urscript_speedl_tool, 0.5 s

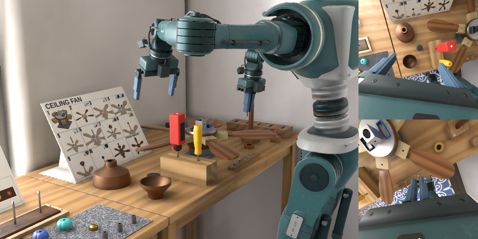R 261 381 1760, -12 99 7, 77 5 64, 8. L -81 256 1425, -18 94 30, 86 0 51, 110. Base. Camera 1358, 0 23 97, 100 1 0

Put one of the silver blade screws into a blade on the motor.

speedl(in_tool([0.139, -0.066, 0.108, 0.00, 0.14, -0.47]), a=5) # right
rq_move(255) # right
speedl(in_tool([0.000, 0.000, 0.000, 0.00, 0.00, 0.00]), a=5) # left
rq_move(0) # left
set_base([0.000, 0.000, 0.000])
